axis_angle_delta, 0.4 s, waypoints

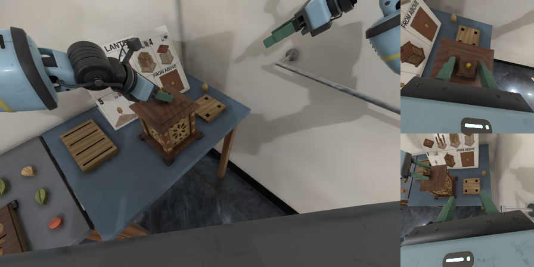R 605 -255 364, 45 55 -70, 76 -64 -1, 55. L 593 58 221, 45 -53 -72, -77 -64 -1, 55. Base. Head -7 52. Camera 166 -9 551, 61 -7 -79, -12 -99 0

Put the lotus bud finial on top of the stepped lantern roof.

right position: 0.0 0.0 0.0
left position: -0.5 0.5 1.8
base: 0.0 0.0 0.0
